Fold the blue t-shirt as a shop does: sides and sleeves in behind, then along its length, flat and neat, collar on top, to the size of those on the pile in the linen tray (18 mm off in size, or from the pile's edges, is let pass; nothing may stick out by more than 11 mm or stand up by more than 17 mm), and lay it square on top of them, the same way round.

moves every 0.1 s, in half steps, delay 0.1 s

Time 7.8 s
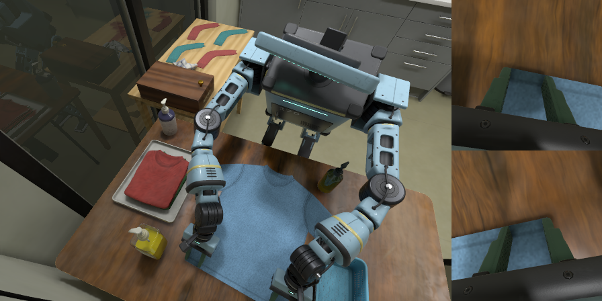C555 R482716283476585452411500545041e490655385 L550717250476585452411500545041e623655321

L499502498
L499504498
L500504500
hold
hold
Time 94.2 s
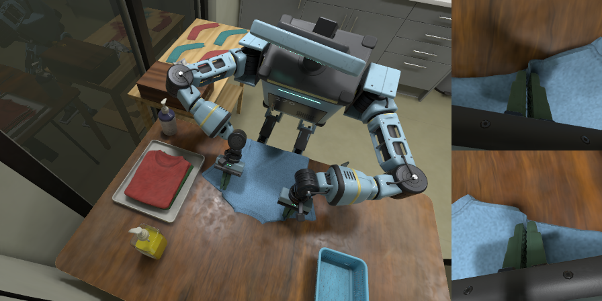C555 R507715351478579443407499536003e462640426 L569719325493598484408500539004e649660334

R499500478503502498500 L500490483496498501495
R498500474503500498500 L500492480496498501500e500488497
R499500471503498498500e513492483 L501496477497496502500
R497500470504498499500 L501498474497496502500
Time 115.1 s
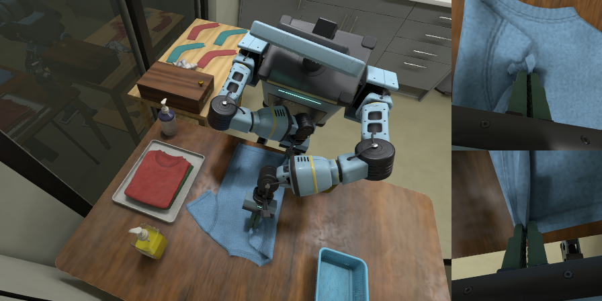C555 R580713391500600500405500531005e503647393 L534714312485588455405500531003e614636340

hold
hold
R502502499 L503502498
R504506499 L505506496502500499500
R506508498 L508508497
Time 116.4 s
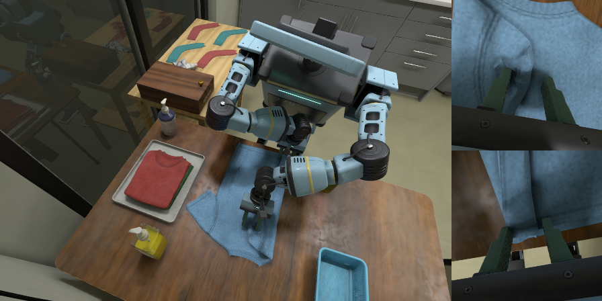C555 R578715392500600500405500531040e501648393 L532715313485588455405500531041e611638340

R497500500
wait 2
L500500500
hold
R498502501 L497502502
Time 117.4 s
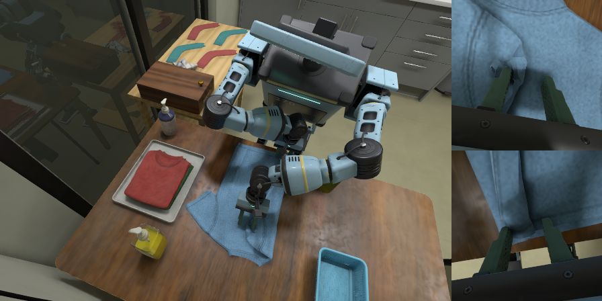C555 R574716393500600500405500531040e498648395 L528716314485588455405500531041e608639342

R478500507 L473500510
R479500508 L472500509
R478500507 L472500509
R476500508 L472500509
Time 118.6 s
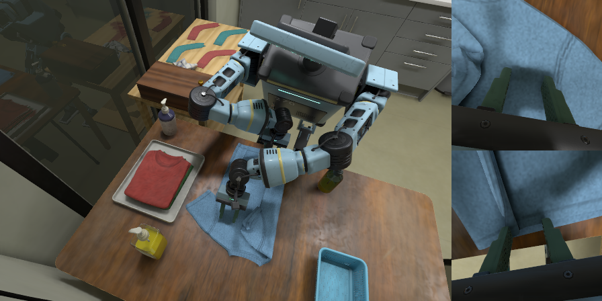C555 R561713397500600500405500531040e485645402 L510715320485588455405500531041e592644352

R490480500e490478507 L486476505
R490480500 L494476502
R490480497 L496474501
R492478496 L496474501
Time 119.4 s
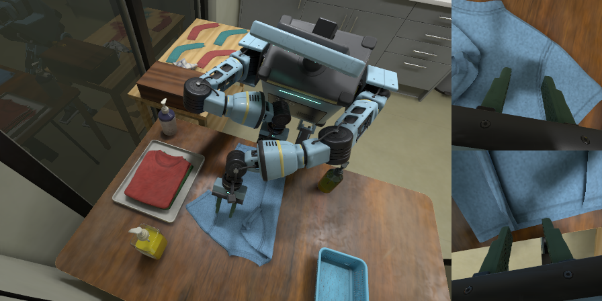C555 R557704396500600500405500531040e481639406 L507704321485588455405500531041e590639354

hold
L511500494502504499460
L523498491502508499500
L530498487504510499500e533486473
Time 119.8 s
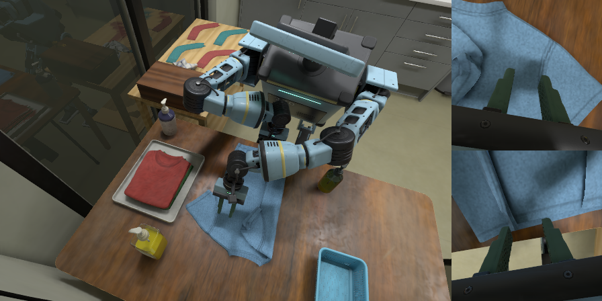C555 R557704396500600500405500531040e481638406 L509704320485589456406500533025e591639353

L532498486504510499500e535486474
L535498484504512499500e541486472
L541500485506514498500
L546500481505512496500
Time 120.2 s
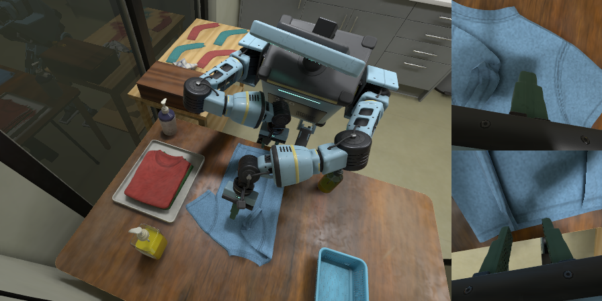C555 R557704396500600500405500531040e481638406 L516704317482590461409500541000e599636347

L547500480503512498500
L552502479
L553506478502502499500
L553510478e549492481
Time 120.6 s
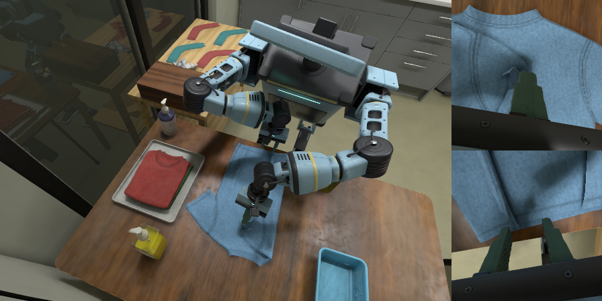C555 R557704396500600500405500531040e481638406 L528704313480591464412500547000e611635341

L550514480
L538516484
L524522489
L514528492
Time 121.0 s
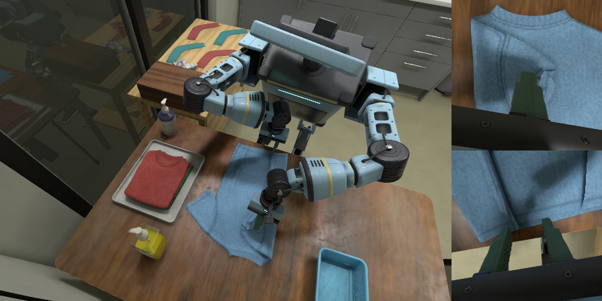C555 R557704396500600500405500531040e481638406 L537707309481591464412500547000e620634337

L508532494
L505532496
L502530499
L499518498
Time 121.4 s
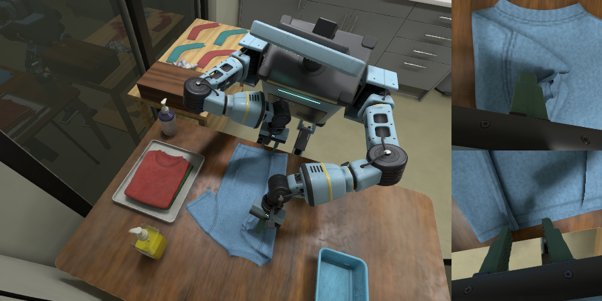C555 R557704396500600500405500531040e481638406 L539714308481591464412500547000e622638337

hold
L500500500
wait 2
L500502500
hold
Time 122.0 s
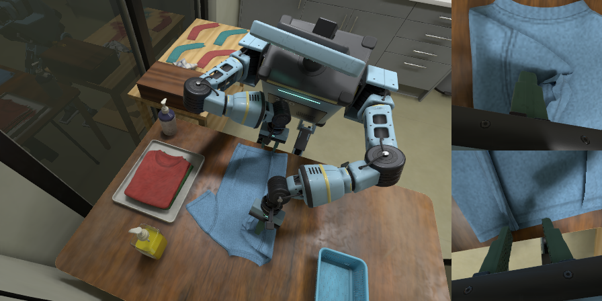C555 R557704396500600500405500531040e481638406 L539716308481591464412500547000e621640336

L500502500
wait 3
L500502500
L500504500
hold
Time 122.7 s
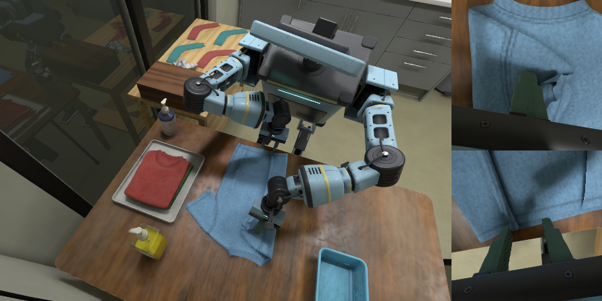C555 R557704396500600500405500531040e481638406 L539716308481591464412500547000e621640336

hold
hold
L500502500
L500504500
hold
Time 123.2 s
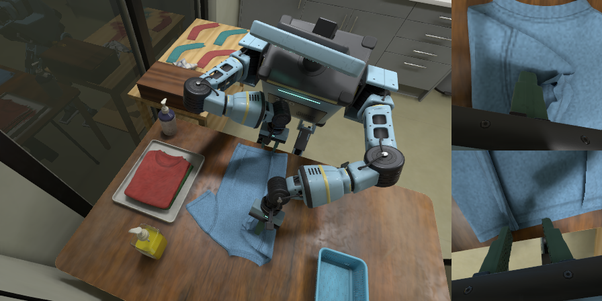C555 R557704396500600500405500531040e481638406 L539717308481591464412500547000e621640336

hold
hold
L500502500
L500504500
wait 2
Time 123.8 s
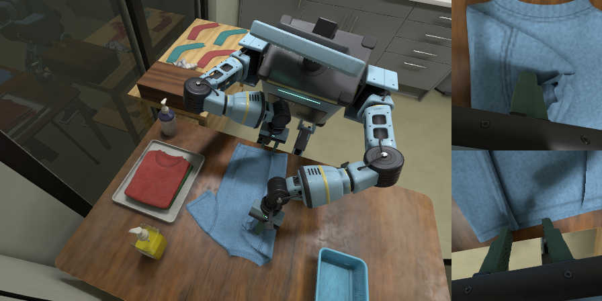C555 R557704396500600500405500531040e481638406 L539717308481591464412500547000e621641336

hold
L500502500
L500504500
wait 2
L495504504500500500513e492494503
L489504506500500500526
L486502508
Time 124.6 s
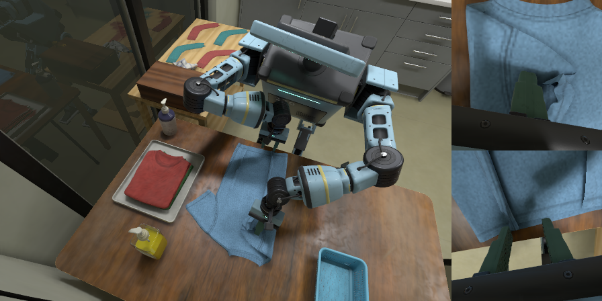C555 R557704396499600500405500531040e481638406 L539718308481591464412500547000e620640337

L488504507500500500525
L488504507
L488502507500500500513
L486504508
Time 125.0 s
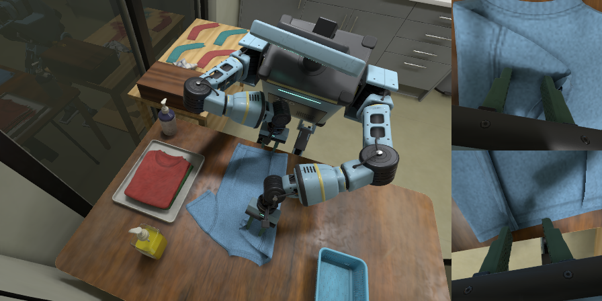C555 R557704396500600500405500531040e481638406 L536718309481591464412500547039e618640338

R500500500 L488504507500500500514
L486502508
L488504507502500499513
L486504508
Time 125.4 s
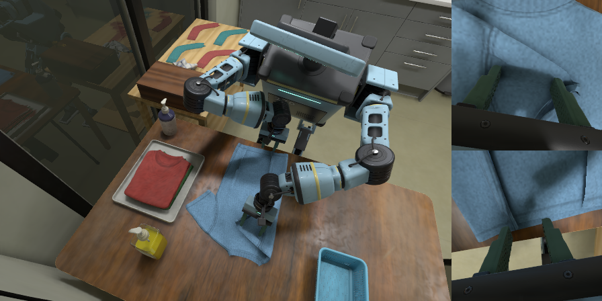C555 R557704396500600500405500531040e481638406 L533718311481591464412500547065e615641339

L488502507500500500514
L486502508
L486504508501500502513
L486502508
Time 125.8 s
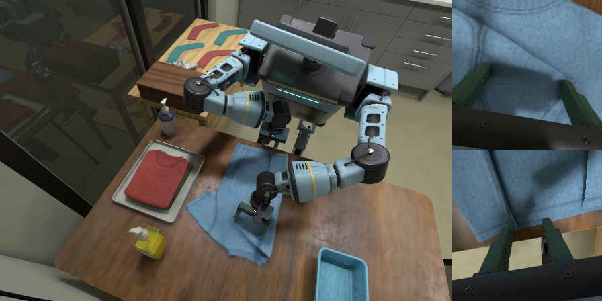C555 R557704396500600500405500531040e481638406 L530718313481591464412501547091e612642340

L489502506500500500500
L491504504
L495500504
L501486504
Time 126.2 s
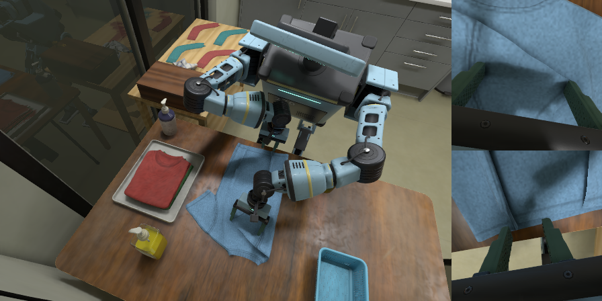C555 R557704396500600500405500531040e481638406 L528718314481591464412500547104e610642341

L502472506e509476498
L503458508e509470498
L504452509e512466499
L504452509
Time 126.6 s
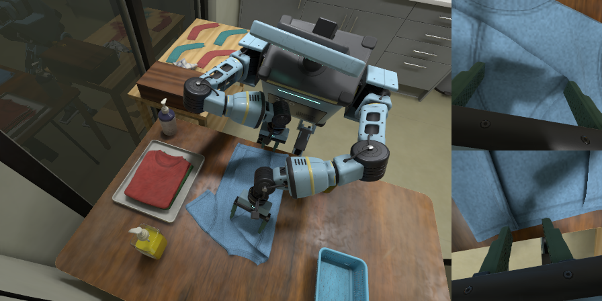C555 R557704396500600500405500531040e481638406 L528712315481591464412500548104e612638340

L505464506
L502478503
hold
hold
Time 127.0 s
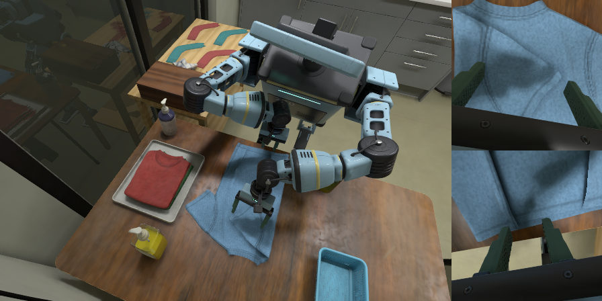C555 R557704396500600500405500531040e481638406 L529704317481591464412500548104e613633340

hold
R483496500
R464490499
R456488498497500500500
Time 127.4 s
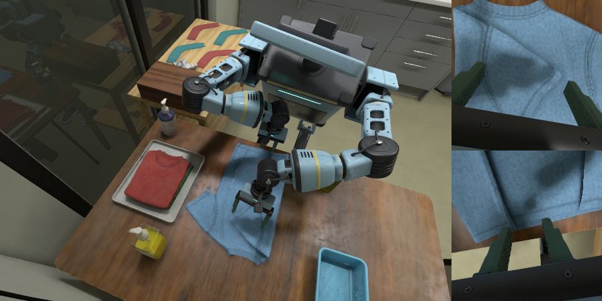C555 R555703396499600500405500531040e479638407 L529704317481591464412500548104e613633340

R453488497
R446486495496500501500
R442486493e458486551 L501498502500500500495
R440486490497500502500 L510494507502496499500
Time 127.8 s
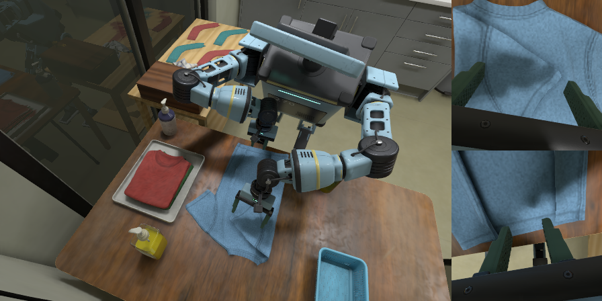C555 R543700395500600497405500531040e470637416 L529704317481591464412500548104e613633340

R438488486497502502500 L524490512506490498493
R438490484497502502500 L530486517508488497500
R437488479496500501497 L531482519508488497492
R439492475496500501497 L531484525508488497500
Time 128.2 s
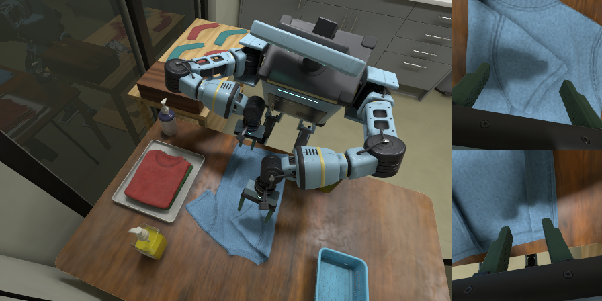C555 R530698392498600495405500532040e462635428 L534701320484593467409500541085e616631339

R440494470495500504500 L531488532508486497493
R443498463494500505500 L529492539509488496500
R445500456492500503500e488498524 L525496544509492496495e506486501
R446504450490500503500 L521500552509496496500
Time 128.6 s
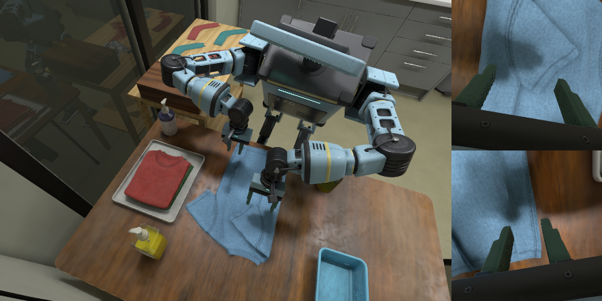C555 R517697384497599490405500532037e457636437 L540699327490595471405499533072e620628339

R445504446488500504500 L517500560509498496494
R444506442488500504500 L514500566510500497500
R444506437488500504500 L512502570512500496494
R445508436488500504500e500504497 L510502577512500496500e491494504
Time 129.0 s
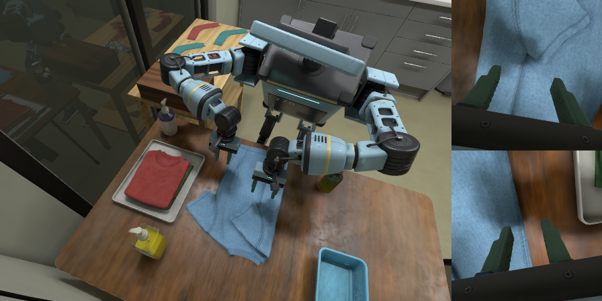C555 R504698372494598482405500531037e455638440 L544699341492597478405500531060e621626339

R447508435488500504497 L504500579512500496493e482490509
R451508434488500504500 L504500579511500494500
R455512436491500504500 L503502578511500494495
R460512440491500504500 L496502572510500497500
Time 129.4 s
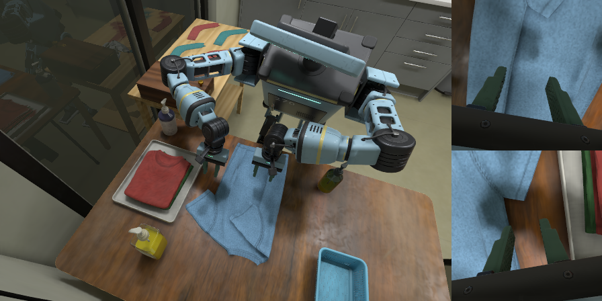C555 R493699358492596474405500531034e456639438 L545699358496599486405500531048e618625340

R463512443490500503500 L491500572509500498497
R468514447492500503500 L484504569508500497500e460502517
R471516451494500502500 L477506569508500497496e454502522
R475522453 L471508569506500498500e447506526
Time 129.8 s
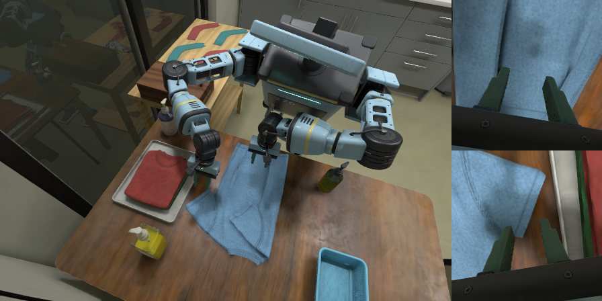C555 R485702345490594468405500531034e458642434 L543700374498600492405500531041e611626343

R476526458 L467512567504500499497e450508527
R480528463 L466514565504500499500
R482528466 L466514562506500498497
R485524469 L470514557
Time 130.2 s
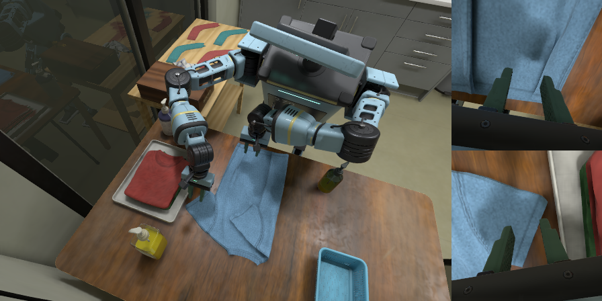C555 R480708336490594467405500531034e461645428 L535702389499600496405500531035e600628349

R488524474 L474514549504500499500
R492514486 L486508528e480528507
R498504494 L496504508e498542494
Le505552486
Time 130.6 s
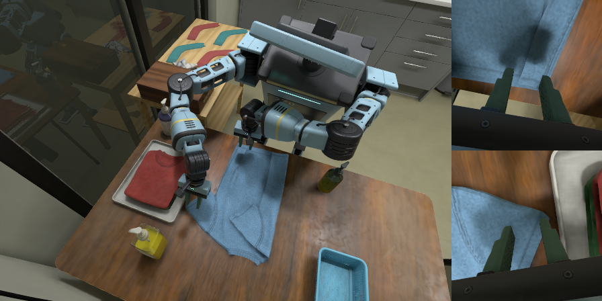C555 R478712331490594467405500531034e463648424 L531705397500600498405501531035e592632354

Re500498497 Le504554489
L500502503500500500497e502554493
L493502518503500500500e492544506
L489516533e480536517
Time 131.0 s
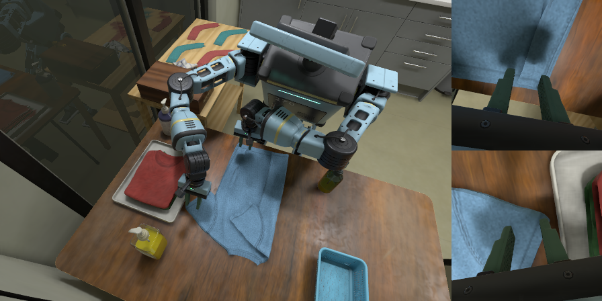C555 R478712331490594467405500531034e464647424 L531705397500600499405500531032e592643352

L487520537
L492526533
L495528526
L497526520
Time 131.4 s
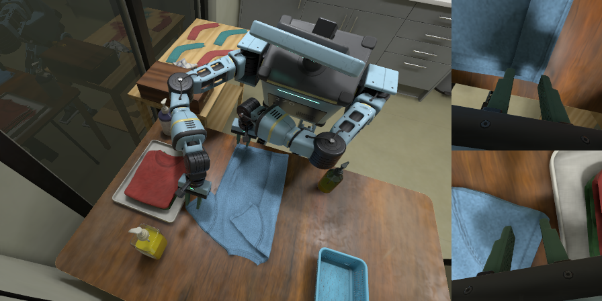C555 R478712331489594467405500531034e464647424 L529710405500600500405500531032e588649356

L498516511
hold
hold
hold
R499504498 L502506499
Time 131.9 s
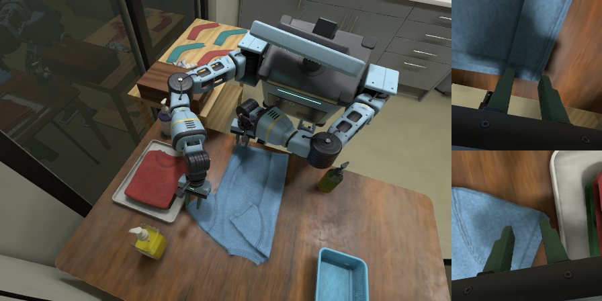C555 R478712331489594467405500531034e464647424 L528713407500600500405500531032e587652358

R499510498 L502512496
R498514497 L501518494
R498514497 L501520494
R498512497 L501518494
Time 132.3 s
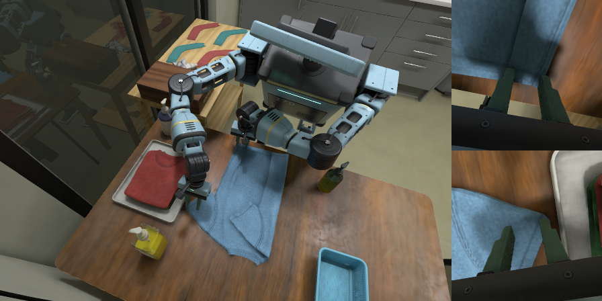C555 R477714331489594467405500531034e464648423 L529716406500600500405500531032e587653357

R499510496 L501514494
R500506497 L500508497
hold
hold
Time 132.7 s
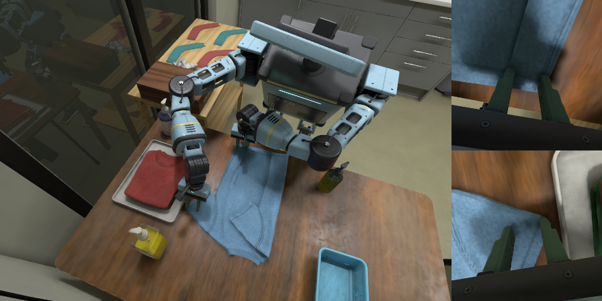C555 R477716330490594467405500531034e464650423 L529718405500600500405500531032e588655357

R500502500 L500502500
R500504500 L500504500
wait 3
R500502500 L500504500
R500504500
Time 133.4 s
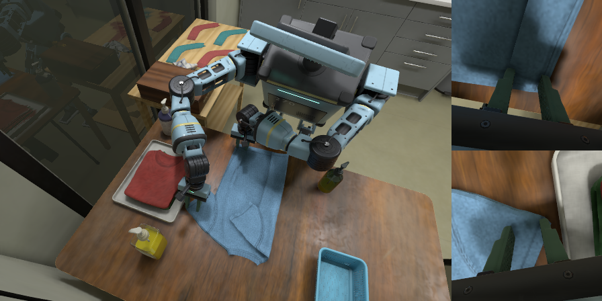C555 R477717330489594467405500531034e464650423 L529718406500600500405500531032e588655357

L500504500
hold
hold
R500504500
R500506500
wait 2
R503506500502500499492 L503504498500500500494
R506506498502500499490 L506504498500500500490
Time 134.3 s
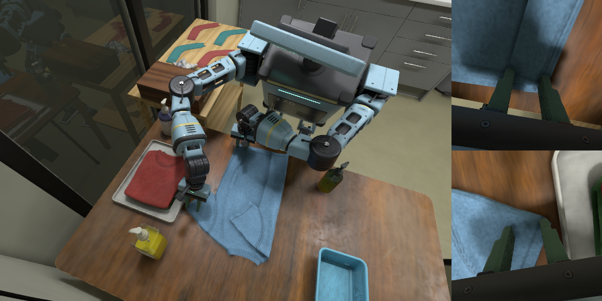C555 R477717330489594467405500531034e464650423 L529719406500600500405500531032e588655357

R508506497500500500490 L506504498
R508506497500500500490 L506504498503500500490
R509506498 L508504497
R508506497502500499493 L508504497500500500494
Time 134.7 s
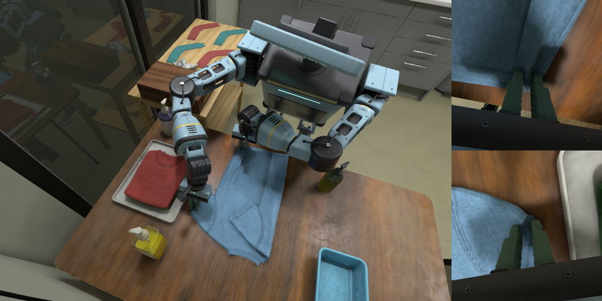C555 R479717330489594467405500531014e465650422 L530719405500600500405500531012e589655356

R509506496500500500493 L509504496500500500494
R508506497500500500495 L509504496500500500500
R506506498
L503504498
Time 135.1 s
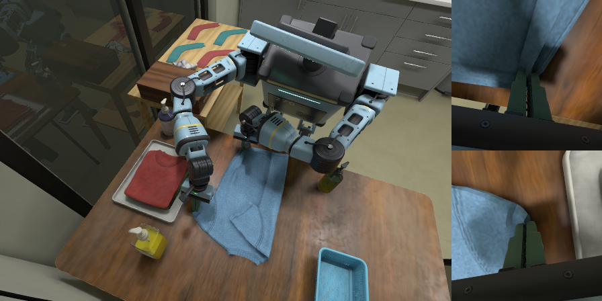C555 R480717329489594467405500531002e466650421 L532719405500600500405500531004e590655355

hold
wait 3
Le499478498
L502504499e492462503
Le494454502
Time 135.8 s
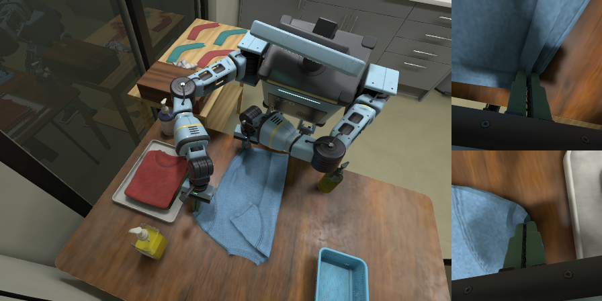C555 R481717329489594467405500531002e466650421 L532719404500600500405500531004e590653355

Le492452506
hold
R502506499 Le498488501
hold
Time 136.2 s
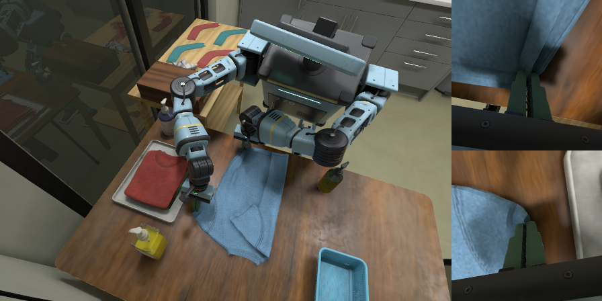C555 R481717329489594467405500531002e466650421 L532719404500600500405500531004e588645356

hold
hold
R502490499 L502500499
R503476498 L500494500
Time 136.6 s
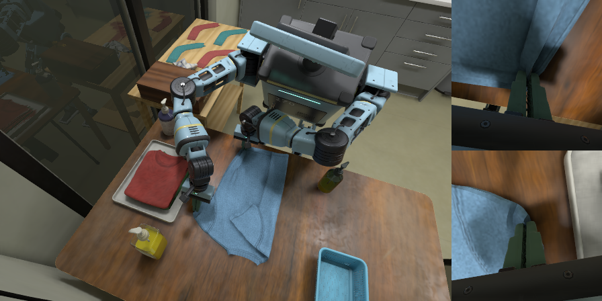C555 R481717329489594467405500531002e466650421 L532719404500600500405500531004e588644356

R505466496 L500492500
R509464498 L502492499
R512466496 L502492499
R515466494 L502492499
